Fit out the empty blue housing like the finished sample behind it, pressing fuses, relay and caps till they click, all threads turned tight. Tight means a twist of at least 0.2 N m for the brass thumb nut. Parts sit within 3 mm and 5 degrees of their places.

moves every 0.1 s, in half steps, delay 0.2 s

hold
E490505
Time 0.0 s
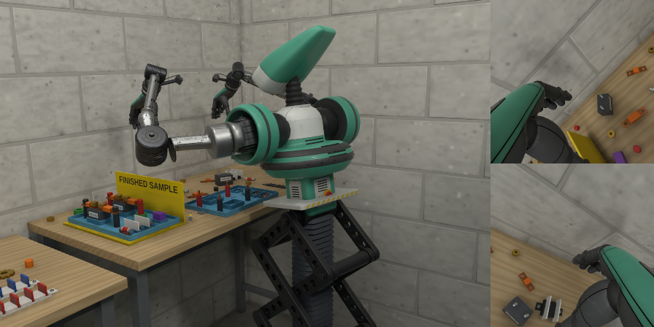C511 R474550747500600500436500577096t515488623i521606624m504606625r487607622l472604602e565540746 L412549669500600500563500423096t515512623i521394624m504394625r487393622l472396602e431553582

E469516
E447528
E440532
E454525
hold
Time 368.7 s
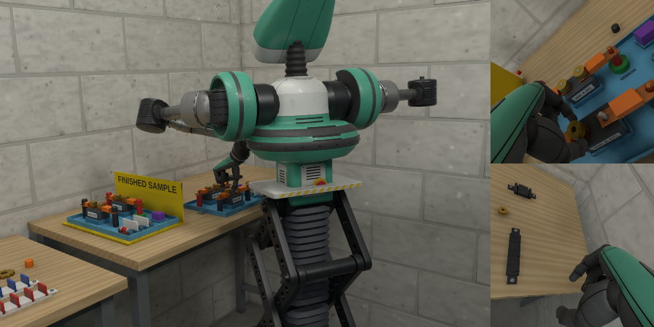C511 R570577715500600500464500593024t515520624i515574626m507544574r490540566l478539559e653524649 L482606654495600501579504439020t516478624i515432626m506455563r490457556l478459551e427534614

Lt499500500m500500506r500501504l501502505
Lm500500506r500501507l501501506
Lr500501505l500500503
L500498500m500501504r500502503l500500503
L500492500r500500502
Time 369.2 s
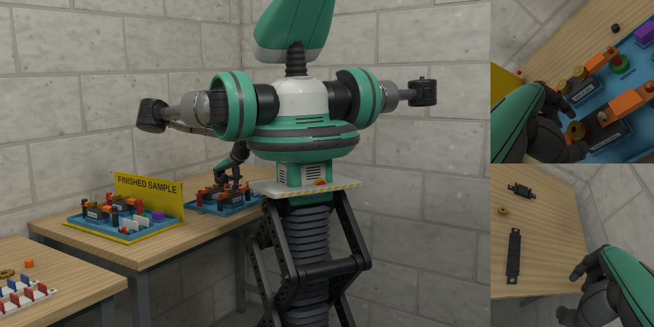C511 R570577715500600500464500593024t515520624i515574626m507544574r490540566l478539559e653524649 L482606654495600501579504439022t515479624i515427626m507456573r490460565l478461558e427534614

L500486500500494500500r500500501
L505484498500466496500l501500501
L510484497500438489500e525510529
L512490496501424487500e531486540
L514494497500422489500e529476540
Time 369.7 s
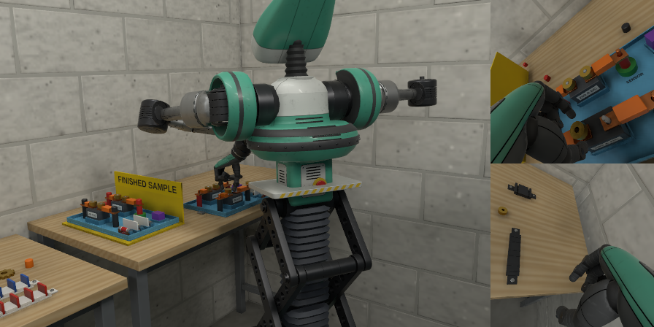C511 R570577715500600500464500593024t515520624i515574626m507544574r490540566l478539559e653524649 L484603654499600500591501458022t515479624i515427626m507457574r490460566l479461560e429535617

L512494496498426488500e521496523
L510492496498432488500e509526506
L505496498497450490500i499502499e500552489
L500502500500476496500
L499506497501520498500e496482499
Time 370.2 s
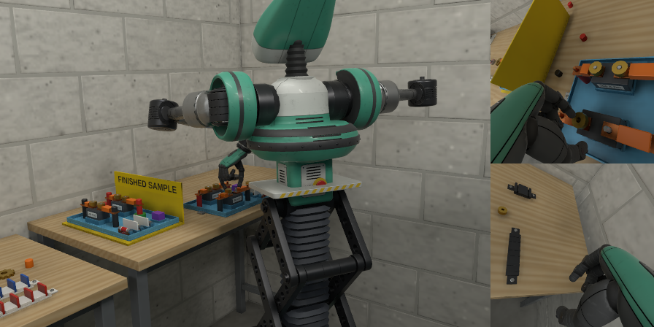C511 R570577715500600500464500593024t515520624i515574626m507544574r490540566l478539559e653524649 L487601653509600502597491520022t515479624i515427625m507457574r490460566l479461560e434538621

L498510495500572500500i500502500e483440495
L495512496500608500500e469442475
L494512498498620499500e459452456
L496512499499622497500i501501501e449468432
L499510497497624497500e447472416
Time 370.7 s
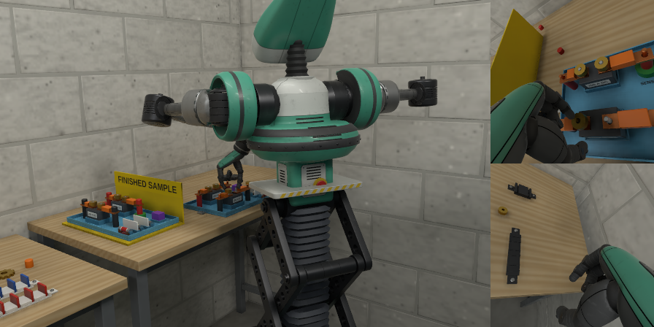C511 R570577715500600500464500593024t515520624i515574626m507544574r490540566l478539559e653524649 L485602652506600495586492449021t515479624i514428624m507457574r490460566l479461560e428528616

L500506494496624499500e447474401
L503500488498624499500
L504496491499572497500i501499501
L503494499501478498500i502500501e506494517
L504494506501408498500
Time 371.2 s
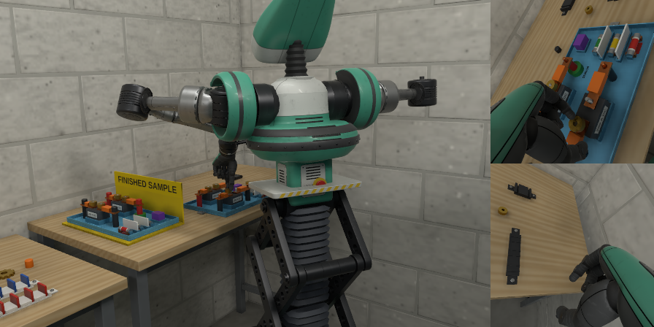C511 R570577715500600500464500593024t515520624i515574626m507544574r490540566l478539559e653524649 L485601650500599490520490403022t515479624i515426626m507457574r490460566l479461560e417522594

L503496508500384500500e547522598
L504498506500380500500i499500499e555522595
L504498501502380501500
L504500500501390503500e546534562
L504504500499410502500
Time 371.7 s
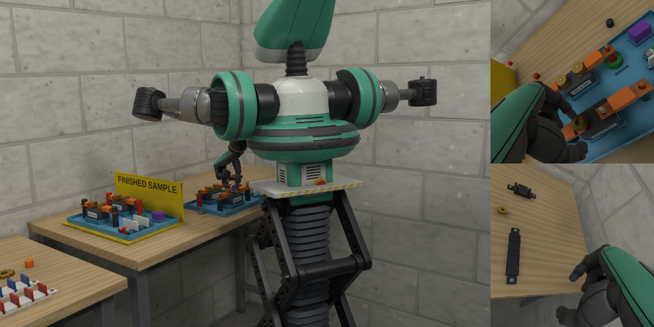C511 R570577715500600500464500593024t515520624i515574626m507544574r490540566l478539559e653524649 L486601652509600496590491458022t515479624i515428625m507457574r490460566l479461560e428527615

L506504502499426502500e525544523
L505506504500444500500e515556506
L500510500500508500500e499506497
L493516495498578499500e479462483
L491516496498614499500i500500501e463448464
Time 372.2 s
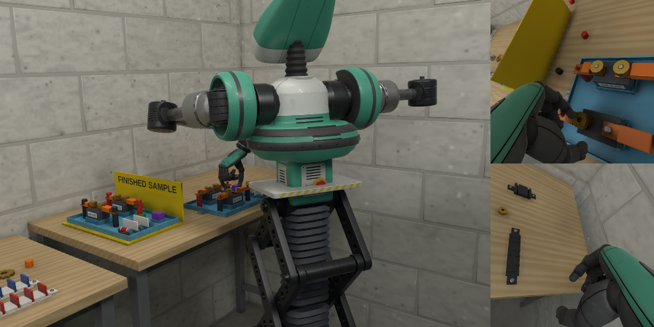C511 R570577715500600500464500593024t515520624i515574626m507544574r490540566l478539559e653524649 L487601653508600501599492507022t515479624i515428625m507457574r490460566l479461560e433535621

L494514498497622497500
L499514497497624497500
L500512496496624499500i501496501
L500506489496624499500i501495502
L500500489497610497500i501494502e459474398
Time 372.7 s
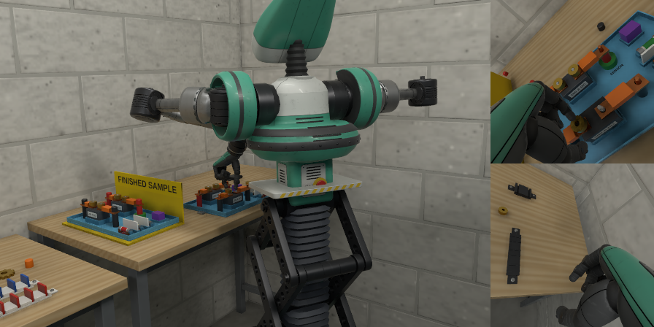C511 R570577715500600500464500593024t515520624i515574626m507544574r490540566l478539559e653524649 L485602652503600492556492418020t515479624i515431624m507457574r490460566l479461560e422524606

L502496494499528497500
L505496504501440498500i500495501
L505498509500392500500e541522596
L503498508500382500500i499501499e554516601
L503498503502380501500
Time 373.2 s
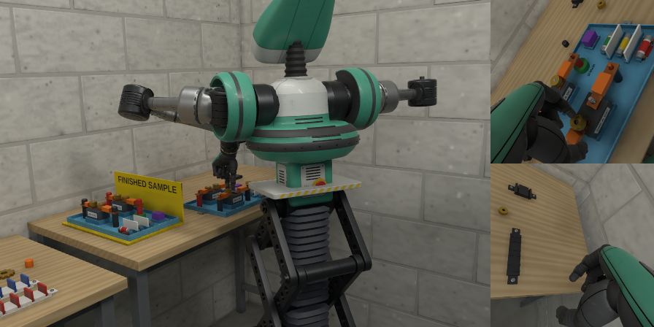C511 R570577715500600500464500593024t515520624i515574626m507544574r490540566l478539559e653524649 L485601651505599491556490418023t515479624i515425626m507457574r490460566l479461560e421524605

L504500500501382503500i500502499e551534572
L504502500499400502500i500501500
L506502502499420502500
L505504504500430500500e521554513
L503508503500474500500
